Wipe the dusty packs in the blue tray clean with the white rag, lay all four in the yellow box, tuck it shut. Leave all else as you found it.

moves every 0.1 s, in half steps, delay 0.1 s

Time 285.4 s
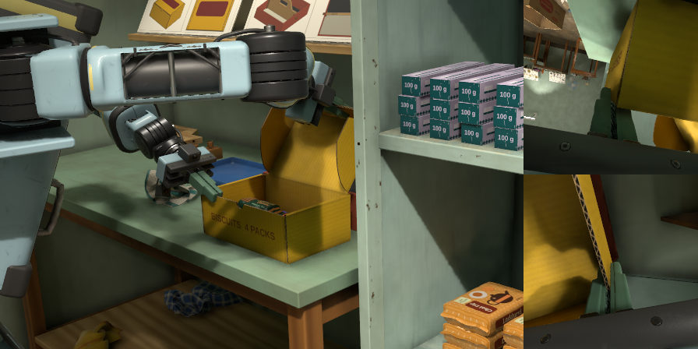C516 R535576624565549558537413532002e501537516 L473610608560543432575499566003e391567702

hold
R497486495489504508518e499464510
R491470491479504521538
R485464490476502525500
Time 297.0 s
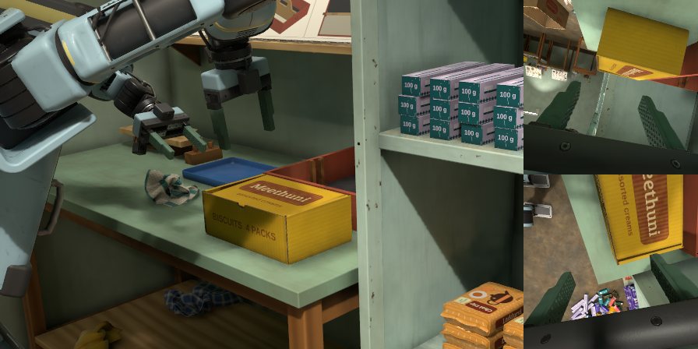C516 R488576580510599509575486564091e494505500 L457594640559542431576500565070e368530710

hold
hold
hold
hold
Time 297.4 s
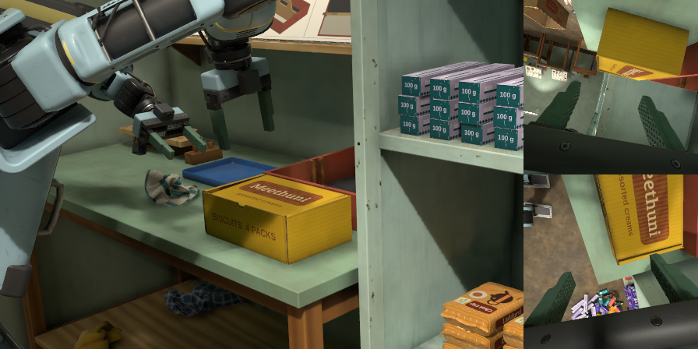C516 R488576580510599509575486564091e494505500 L457594640559542431576500565070e368530710

hold
hold
hold
hold
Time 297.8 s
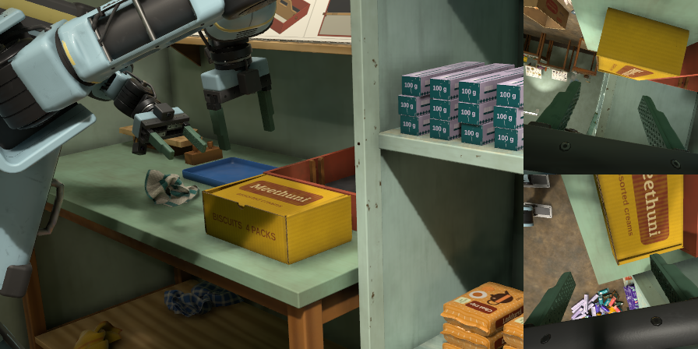C516 R488576580510599509575486564091e494505500 L457594640559542431576500565070e368530710

done
